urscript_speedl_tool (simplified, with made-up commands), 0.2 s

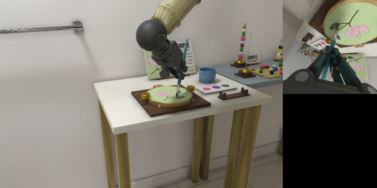R 133 227 781, 47 64 61, -80 0 61, 11. Base. Camera 351, -1 37 93, 100 3 0

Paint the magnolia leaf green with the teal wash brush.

speedl(in_tool([-0.011, 0.000, -0.018, 0.00, 0.00, 0.00]), a=5)
rq_move(255)
set_base([0.000, 0.000, 0.00])
